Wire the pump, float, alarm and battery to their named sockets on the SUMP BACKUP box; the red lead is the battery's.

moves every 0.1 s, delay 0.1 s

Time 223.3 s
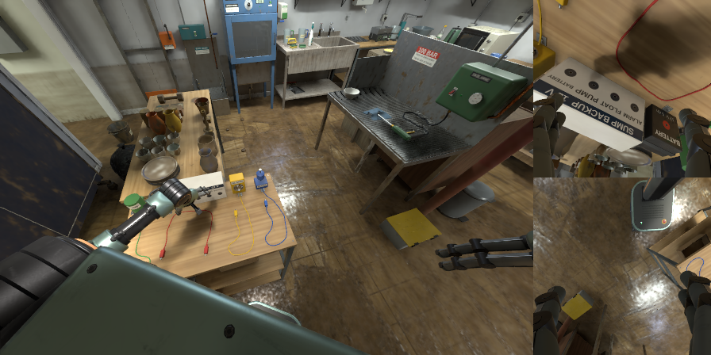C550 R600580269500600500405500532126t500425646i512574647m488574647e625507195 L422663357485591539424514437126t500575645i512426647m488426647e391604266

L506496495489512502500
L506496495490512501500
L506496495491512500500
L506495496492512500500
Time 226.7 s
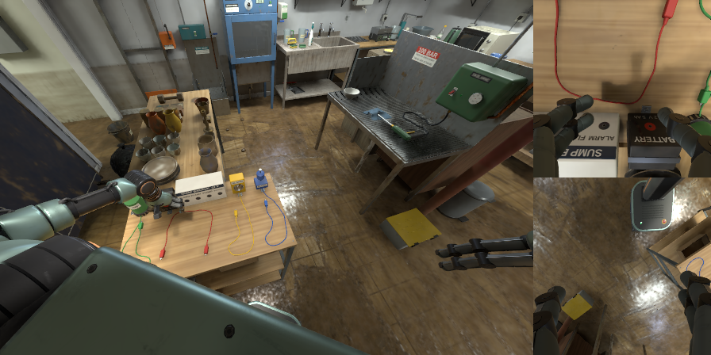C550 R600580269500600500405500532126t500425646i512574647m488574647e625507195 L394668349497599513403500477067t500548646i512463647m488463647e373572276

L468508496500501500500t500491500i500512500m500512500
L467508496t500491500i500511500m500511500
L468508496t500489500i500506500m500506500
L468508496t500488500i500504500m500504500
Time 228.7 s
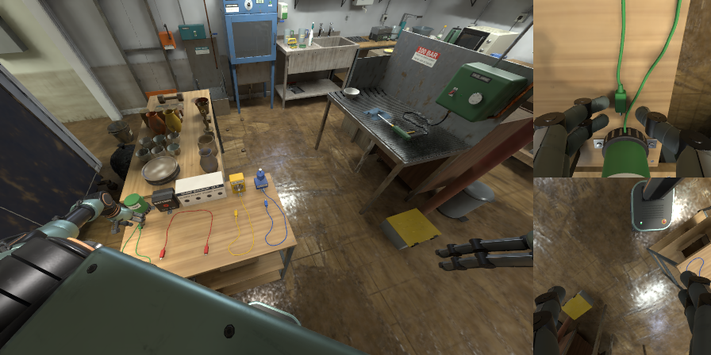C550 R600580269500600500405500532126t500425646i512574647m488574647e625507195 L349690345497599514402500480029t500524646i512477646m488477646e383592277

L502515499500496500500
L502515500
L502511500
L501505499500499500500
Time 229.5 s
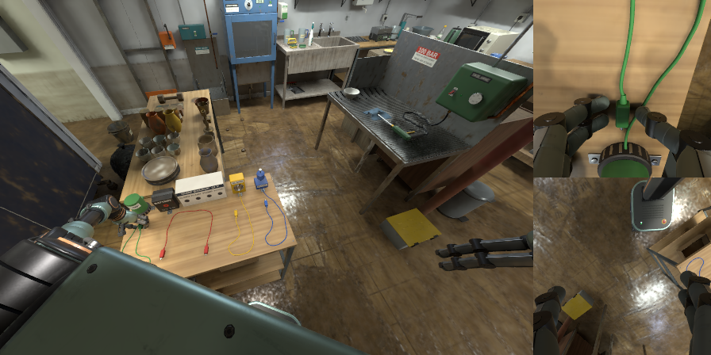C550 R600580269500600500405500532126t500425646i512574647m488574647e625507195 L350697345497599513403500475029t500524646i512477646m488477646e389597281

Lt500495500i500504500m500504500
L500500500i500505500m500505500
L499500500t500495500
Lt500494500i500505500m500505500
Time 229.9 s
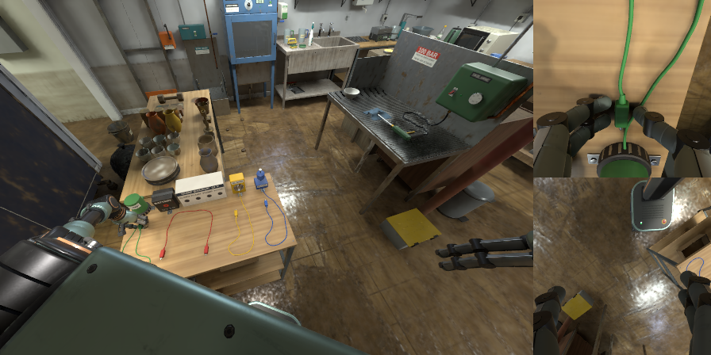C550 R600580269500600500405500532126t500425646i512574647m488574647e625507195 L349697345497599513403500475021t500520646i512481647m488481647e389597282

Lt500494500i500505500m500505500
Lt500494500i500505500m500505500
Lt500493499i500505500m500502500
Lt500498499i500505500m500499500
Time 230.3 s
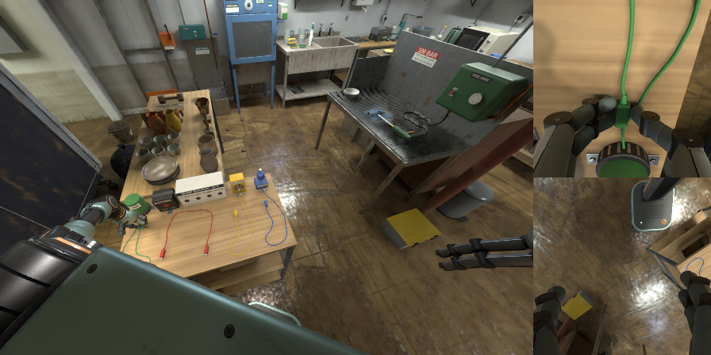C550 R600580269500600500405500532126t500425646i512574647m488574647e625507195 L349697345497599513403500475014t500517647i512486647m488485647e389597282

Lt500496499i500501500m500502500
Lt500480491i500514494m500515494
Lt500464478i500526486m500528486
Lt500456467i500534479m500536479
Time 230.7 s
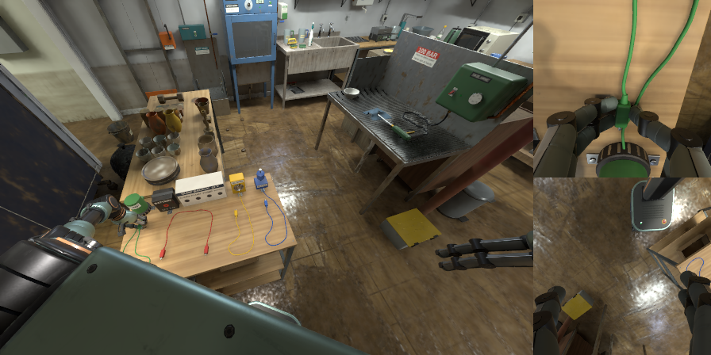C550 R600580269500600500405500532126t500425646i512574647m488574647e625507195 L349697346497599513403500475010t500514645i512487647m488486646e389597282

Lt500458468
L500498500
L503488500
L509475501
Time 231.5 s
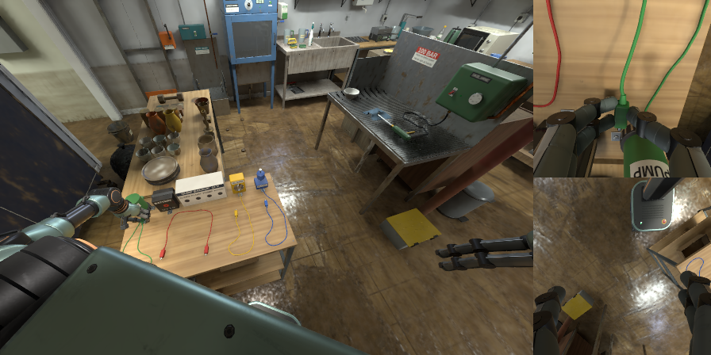C550 R600580269500600500405500532126t500425646i512574647m488574647e626507195 L363684348496599513403499474008t500512644i512487646m488486646e378585273

L553496513500498499500
L554498513500497499500
L553499512
L553499512500498500500
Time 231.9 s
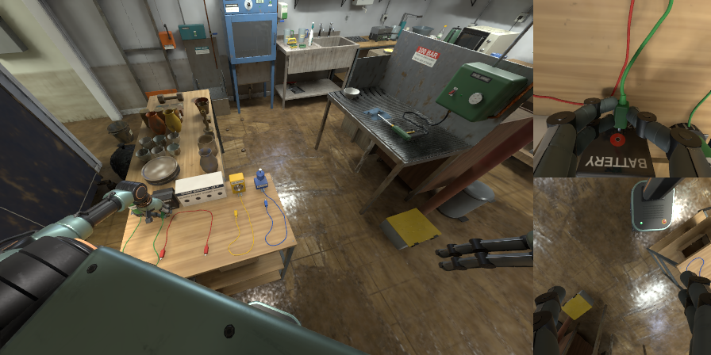C550 R600580269500600500405500532126t500425646i512574647m488574647e625507195 L386683353496599513404500471008t500512644i512487646m488486646e383593273

L553499512500498500500
L552499512501498499500
L553499512501498499500
L552499512500498500500
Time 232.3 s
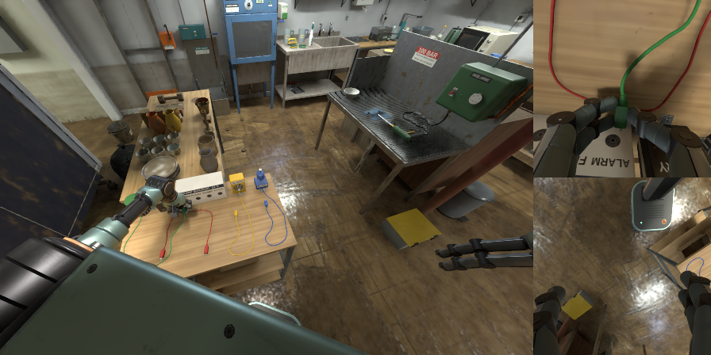C550 R600580269500600500405500532126t500425646i512574647m488574647e625507195 L409683359496599513405500468008t500512644i512487646m488486646e396607275

L551500513500498500500
L551501514500498500500
L538505516
L522510518
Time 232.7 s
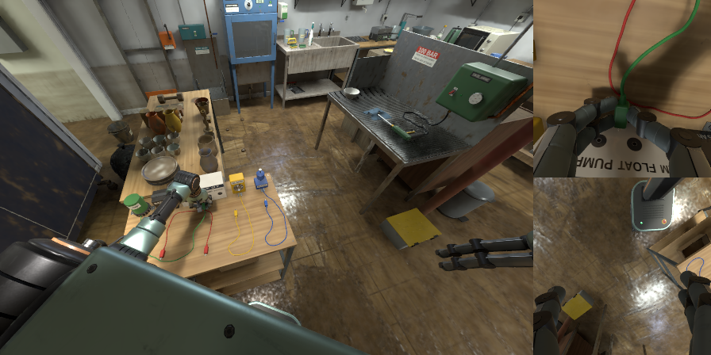C550 R600580269500600500405500532126t500425646i512574647m488574647e625507195 L429684366495599513406500465008t500512644i512487646m488486646e415617281

L509509512
L503503505
hold
hold
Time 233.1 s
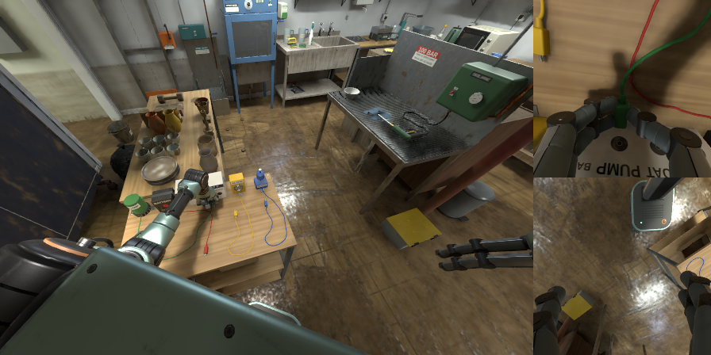C550 R600580269500600500405500532126t500425646i512574647m488574647e625507194 L432686369495599513406500466008t500512644i512487646m488486646e420618284

L499499498
hold
L498500501
L495501506500502500500
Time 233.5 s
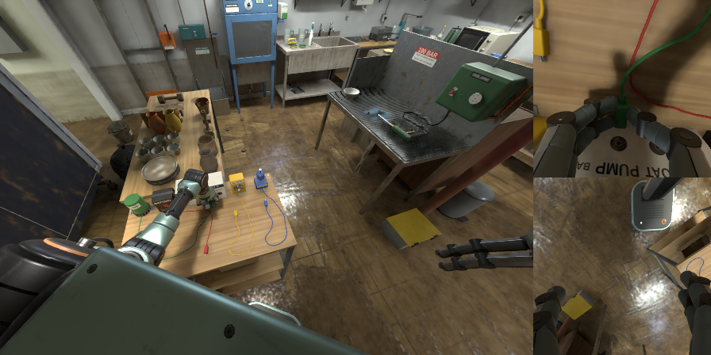C550 R600580269500600500405500532126t500425646i512574647m488574647e625507195 L432686369495599513406500466008t500512644i512487646m488486646e420618284

L493501510501503501500
L494501510
L496500509500501500500
L497499508500501500500
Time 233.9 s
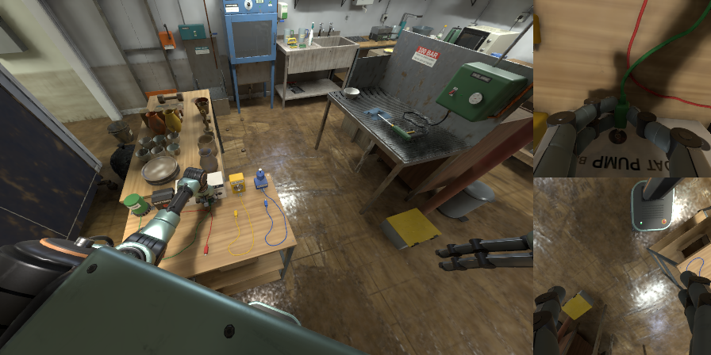C550 R600580269500600500405500532126t500425646i512574647m488574647e625507195 L430687374495599514405500468008t500512644i512487646m488486646e421617288

L496499508
L497499508
L496499509
L495498511
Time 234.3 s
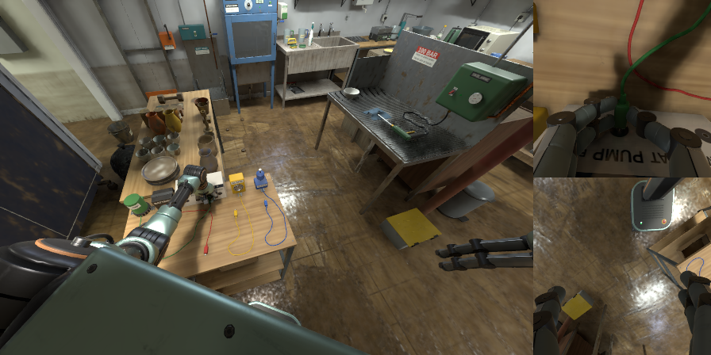C550 R600580269500600500405500532126t500425646i512574647m488574647e625507195 L428687377495599513405500469008t500512644i512487646m488486646e422616292

L494499514
L493499517
L493498518
L494499514
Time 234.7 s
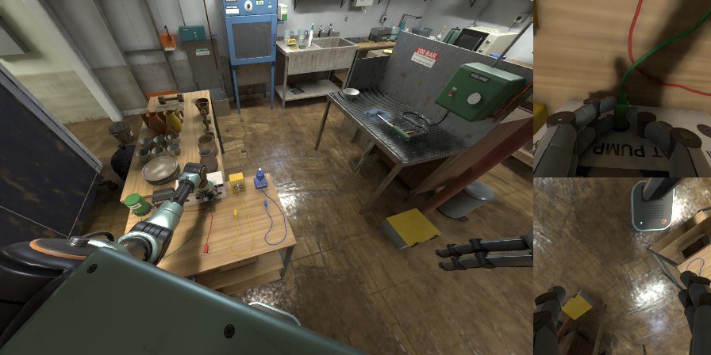C550 R600580270500600500405500532126t500425646i512574647m488574647e624507197 L428687380496599512405499469008t500512644i512487646m488486646e423614297

L494499514
hold
hold
L496499507
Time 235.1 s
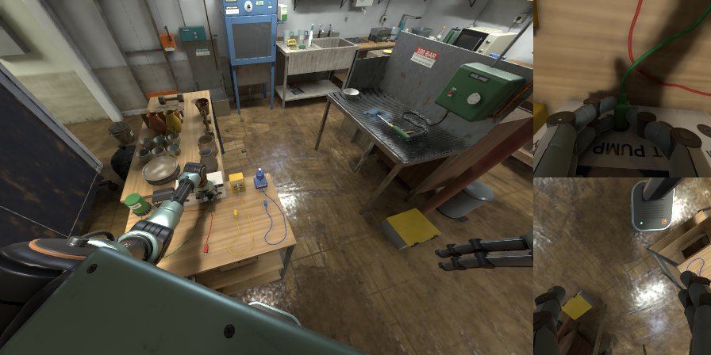C550 R600580270500600500405500532126t500425646i512574647m488574647e624506197 L428687380496599512405500469008t500512644i512487646m488486646e423614297

L498499501
L499499499
L499499497
L499499497
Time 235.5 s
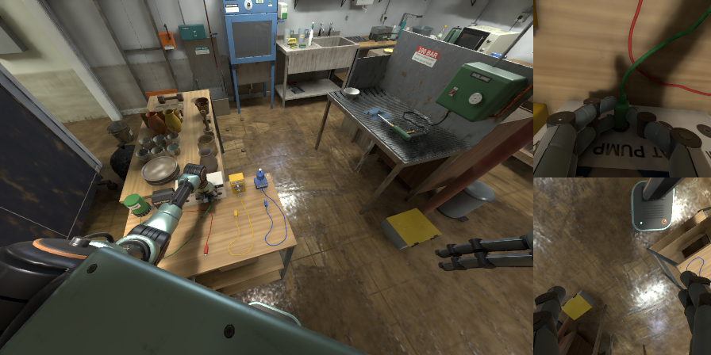C550 R600580269500600500405500532126t500425646i512574647m488574647e625507195 L429687377495599513405500469008t500512644i512487647m488486646e422615291

hold
hold
hold
L499499498t500468480i500527486m500528486
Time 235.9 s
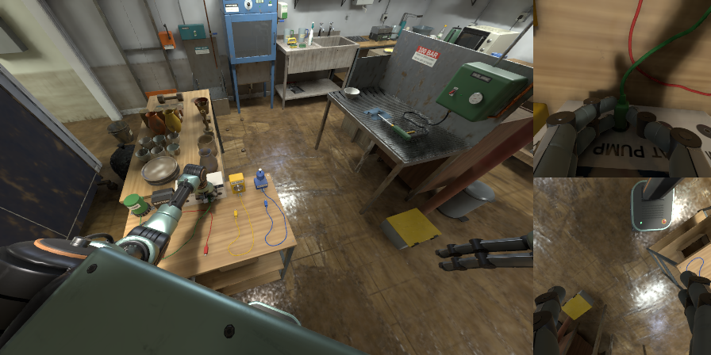C550 R600580269500600500405500532126t500425646i512574647m488574647e625507194 L428687377495599514405500469008t500512644i512487647m488486647e422615291

Lt500488495i500510497m500510497
L499499498t500501500i500499500m500499500
Lt500502500i500498500m500498500
L499500499t500503499i500498499m500498499
Lt500504499i500497499m500497499
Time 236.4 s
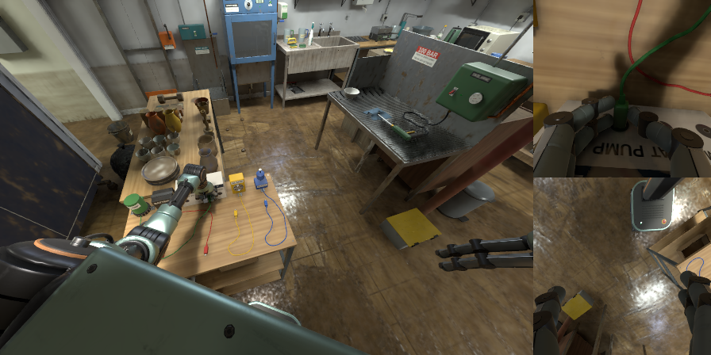C550 R600580269500600500405500532126t500425646i512574647m488574647e625507195 L428687377495599514405500469014t500515644i512483647m488482647e422615291

Lt500509500i500492499m500493499
L500497497t500508501
L504488491i500495500m500496500
L510479484m500499500
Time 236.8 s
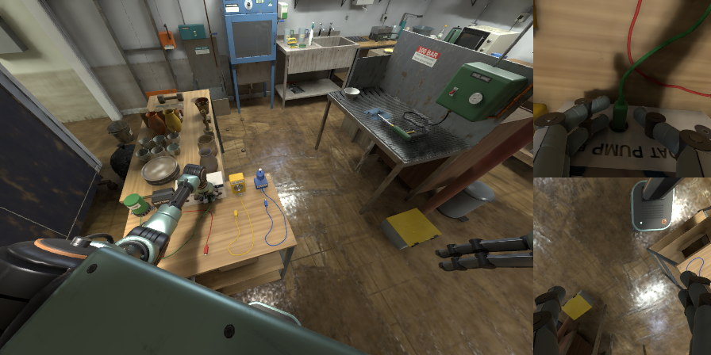C550 R600580269500600500405500532126t500425646i512574647m488574647e625507194 L429685376495599514405499469029t500523645i512477646m488476646e421616290

L525477484500501500500t500501501
L539481488500502500500
L549490495500502500500i500501500
L552499502500503500500
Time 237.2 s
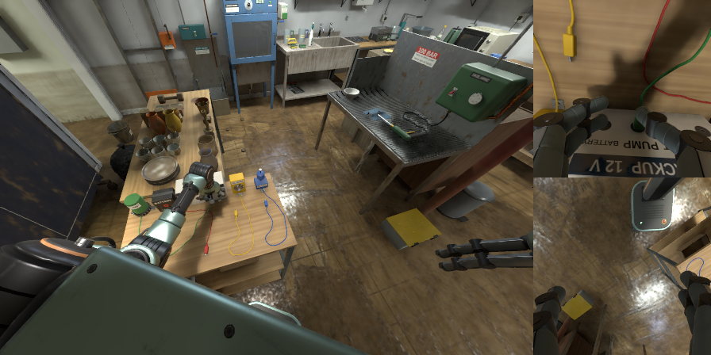C550 R600580269500600500405500532126t500425646i512574647m488574647e625507195 L444678372495599514404499471030t500524645i512477646m488476646e428620286

L554503504499504499500
L553503505500504499500
L552502504500504500500
L552502503500505500500
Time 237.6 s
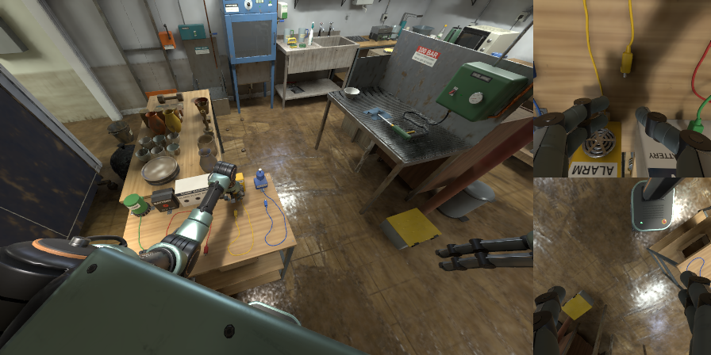C550 R600580269500600500405500532126t500425646i512574647m488574647e625507194 L467680373496599514403500477030t500524646i512477646m488476646e447621288

L551503504500505500500
L552505504500504500500
L551509504500504500500
L548514504500503499500
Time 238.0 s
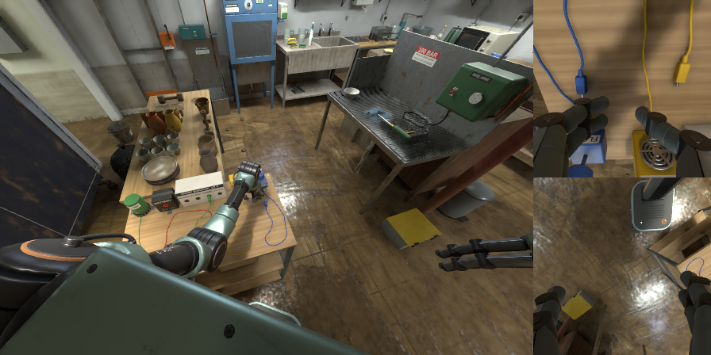C550 R600580269500600500405500532126t500425646i512574647m488574647e625507195 L490682375497599513401499483029t500524646i512477646m488476646e464617293

L537519503500502499500
L522519501
L510512500501501500500
hold
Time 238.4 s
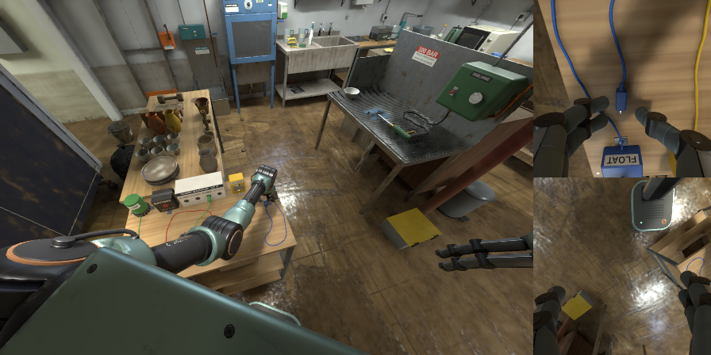C550 R600580269500600500405500532126t500425646i512574647m488574647e624507194 L502690376497599514401499485029t500524646i512477646m488476646e471612298

hold
hold
hold
hold
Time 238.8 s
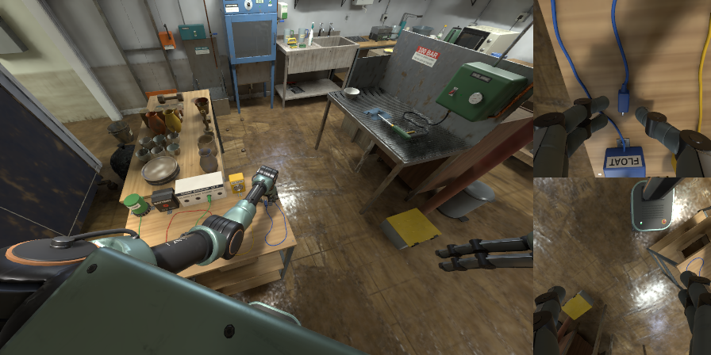C550 R600580269500600500405500532126t500425646i512574647m488574647e625507195 L502690376497599514401499486029t500524646i512477646m488476646e472612298

hold
L498499500
hold
hold
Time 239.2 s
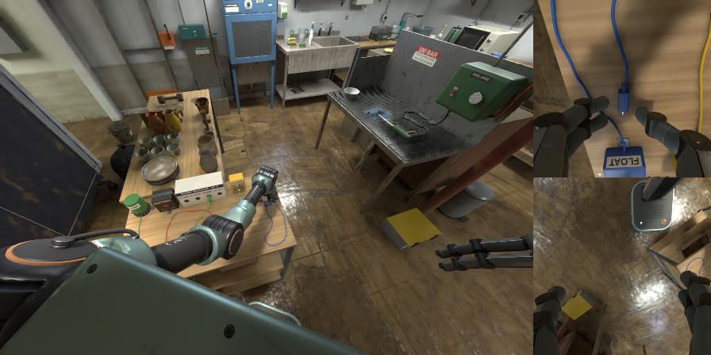C550 R600580269500600500405500532126t500425646i512574647m488574647e625507194 L502690377497599514401499486029t500524646i512477646m488476646e472612298

hold
L498508499500499499500
L497517498500498499500
L497516498
L499511499
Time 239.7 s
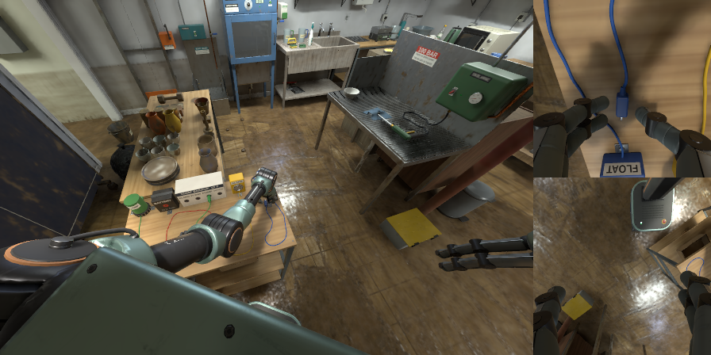C550 R600580269500600500405500532126t500425646i512574647m488574647e625507195 L501695376498599514401500484029t500524646i512477646m488476646e471611300

L499505499
hold
hold
hold
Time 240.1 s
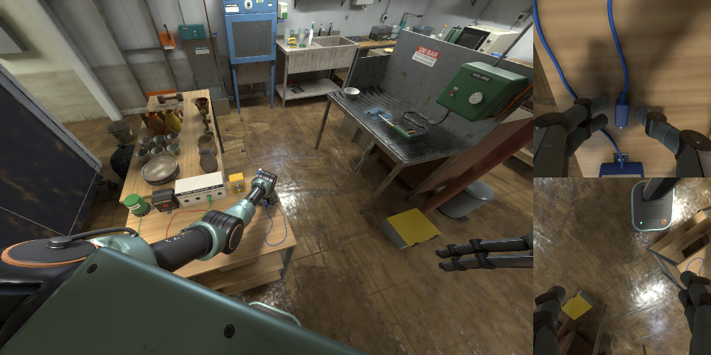C550 R600580269500600500405500532126t500425646i512574647m488574647e625507195 L501697376498599514401500484029t500524646i512477646m488476646e471610300

hold
L499500499t500496500i500503500m500503500
L499501500t500495500i500504500m500504500
Lt500495500m500504500
Lt500495500i500504500m500504500
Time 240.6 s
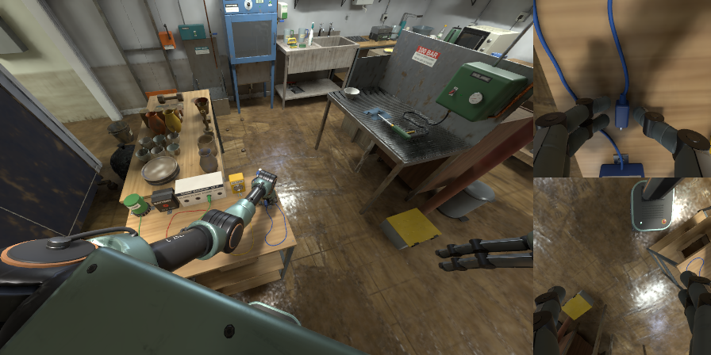C550 R600580269500600500405500532126t500425646i512574647m488574647e625507194 L501697376498599514401500484022t500520646i512480646m488479646e472609301

L499499499t500495500i500504500m500504500
Lt500495500m500504500
Lt500495500i500504500m500504500
Lt500495500i500504500m500504500
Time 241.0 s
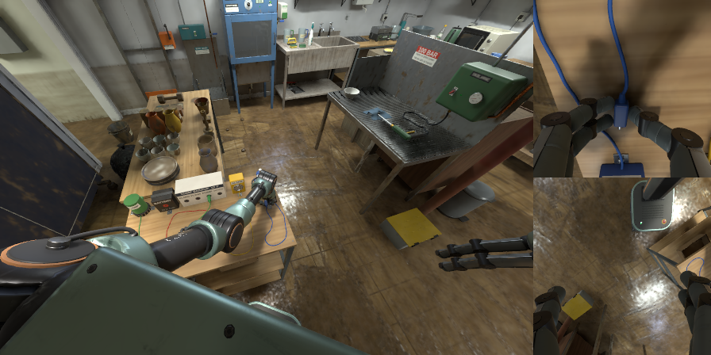C550 R600580269500600500405500532126t500425646i512574647m488574647e625507195 L501697377498599514401500484013t500514646i512484647m488484647e472609301

Lt500499499i500500501m500501500
Lt500482491i500512495m500513495
L498497499t500467479i500525488m500525488
L495487498t500459468i500534480m500534480
L491474498t500461470
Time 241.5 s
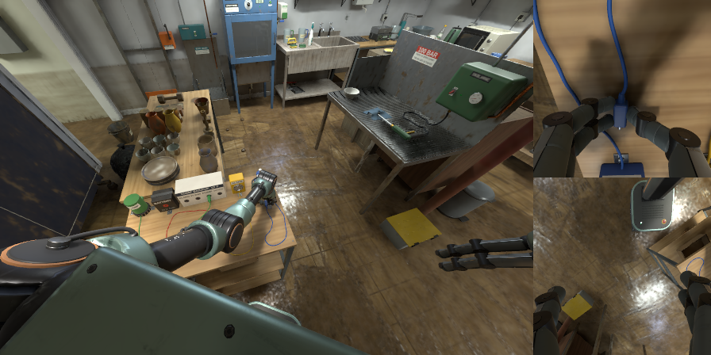C550 R600580269500600500405500532126t500425646i512574647m488574647e625507194 L501696376498599514401500484009t500511644i512485646m488484646e471611299

L484464496500499500500i500535480m500535480
L476460495500498500500t500463472
L464469493499498500500
L455480491499498500500
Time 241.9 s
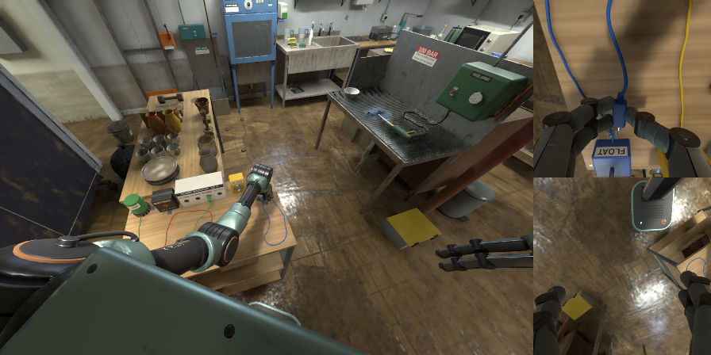C550 R600580269500600500405500532126t500425646i512574647m488574647e625507195 L493682375498599514402501482008t500510643i512484646m488484646e464617292

L450491491500498500500
L449498491500497500500
L450500490500497500500
L450500490500497500500
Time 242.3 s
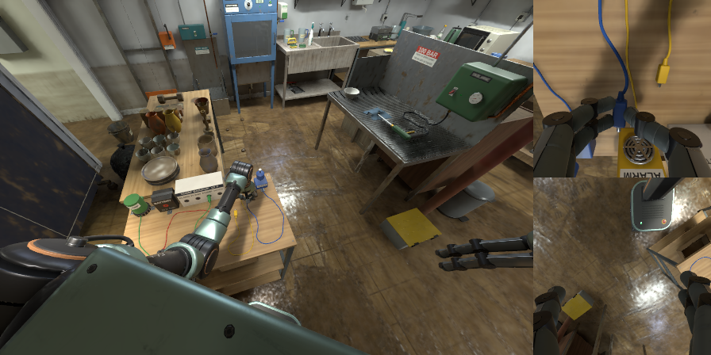C550 R600580269500600500405500532126t500425646i512574647m488574647e625507195 L473678371498599514402501479008t500510643i512484646m488484646e448622286

L449500490
L449499490500498500500
L449499490500497500500
L449500490499497500500
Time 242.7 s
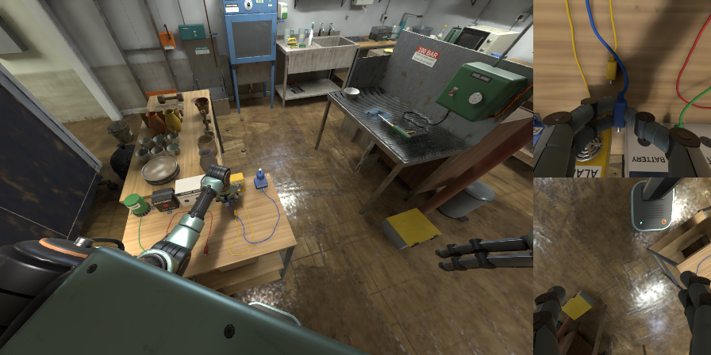C550 R600580269500600500405500532126t500425646i512574647m488574647e625507195 L451678367497599514403501475008t500510643i512484646m488484646e428621282

L451500491499497500500t500463473i500536479
L450501491
L450505493500498500500
L454510497
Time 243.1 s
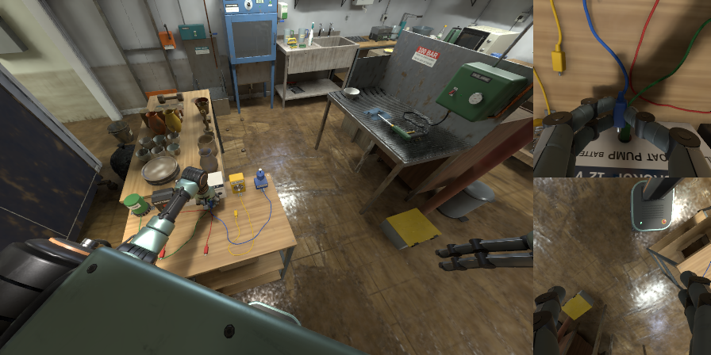C550 R600580269500600500405500532126t500425646i512574647m488574647e625507195 L429679364497599513404500472008t500510643i512484646m488484646e409615279

L469516503500499500500
L484519507
L494512506
L499503502t500464474m500536479
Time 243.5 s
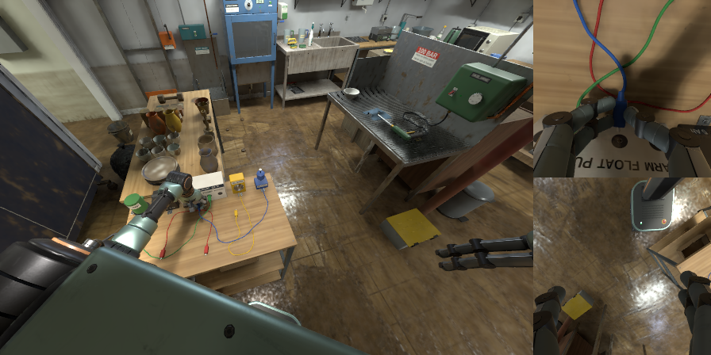C550 R600580269500600500405500532126t500425646i512574647m488574647e625507195 L418686365497599512404501470008t500510643i512484646m488484646e408613281

hold
hold
hold
hold
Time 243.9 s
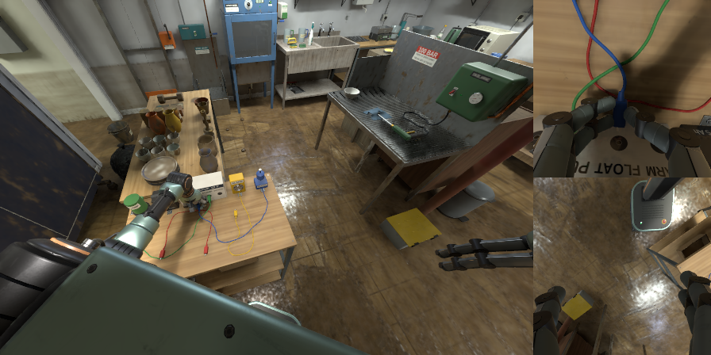C550 R600580269500600500405500532126t500425646i512574647m488574647e625507195 L417687366496599513404500470008t500510643i512485646m488484646e408613281

hold
L501499499
hold
hold
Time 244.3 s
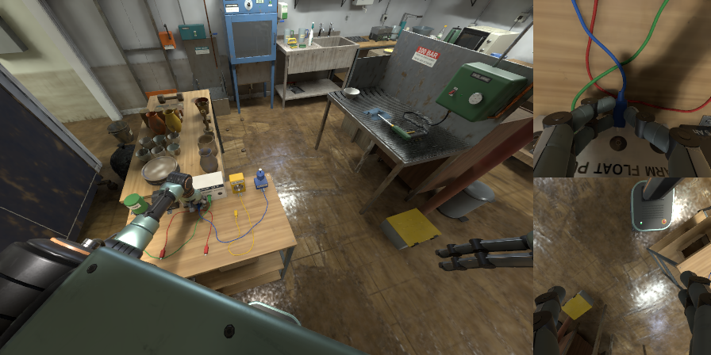C550 R600580269500600500405500532126t500425646i512574647m488574647e625507195 L418687366496599513404500470008t500510643i512485646m488484646e408613281

hold
L497500504501500500500
L495501509502500501500
L495501511
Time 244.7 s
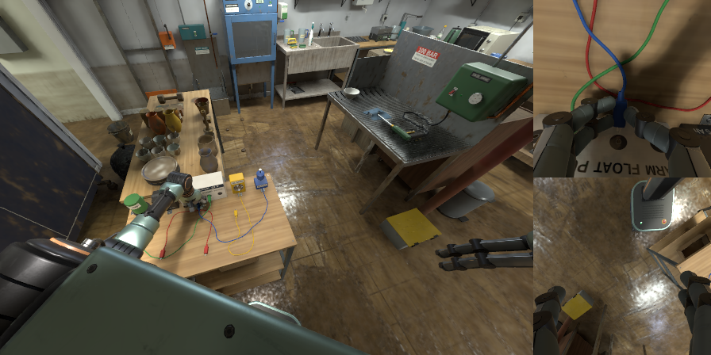C550 R600580269500600500405500532126t500425646i512574647m488574647e625507195 L417687368496599514404500470008t500510643i512485646m488484646e409613282

L496500509
L496499509t500464476i500536478
L497499508
L497498508
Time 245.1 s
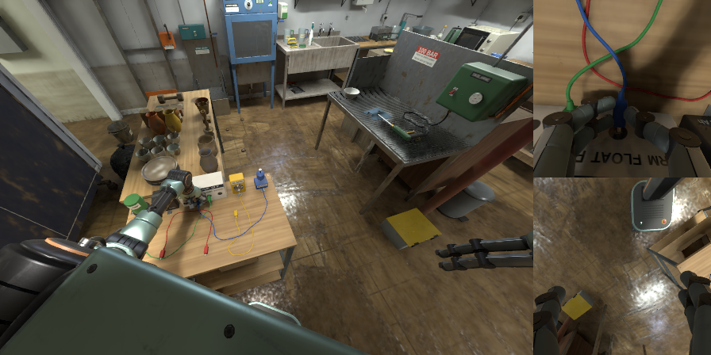C550 R600580269500600500405500532126t500425646i512574647m488574647e625507195 L415687372496599514404500470008t500510644i512485646m488485646e411613286

L497498508
L496497510
L495498512
L495499514
